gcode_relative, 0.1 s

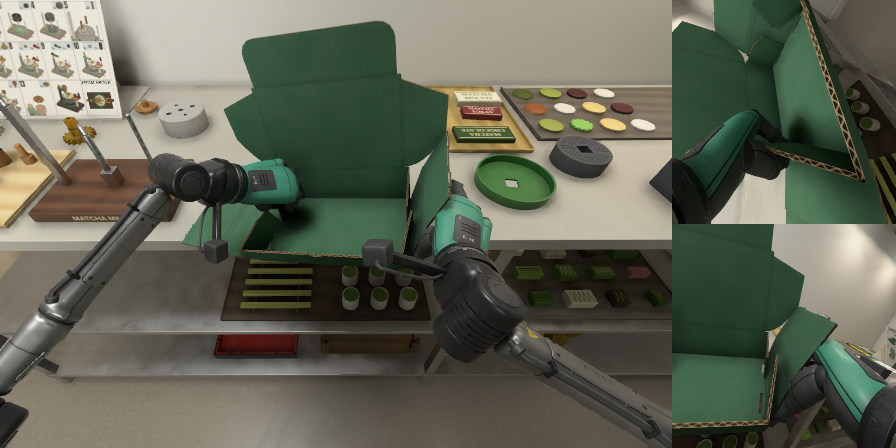R 459 -135 936, 60 11 -80, 76 -41 51, 96, tips 7 -10 123, 24 102 125, 7 102 125, -10 40 66, -22 39 60. L 558 93 880, 50 -1 -87, -23 96 -14, 0, tips 7 -37 123, 20 -47 124, 6 -49 123, -10 -43 56, -22 -41 51. Base. Head 0 41. Camera 129 0 1304, 67 0 -74, 0 -100 0

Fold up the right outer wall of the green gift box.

T1 G91 G1 X1.2 Y3.9 Z1.0 A-1.1 B-0.3 C3.9 S94.7
T1 M100 (thumb) 1.8 0.2 0.1
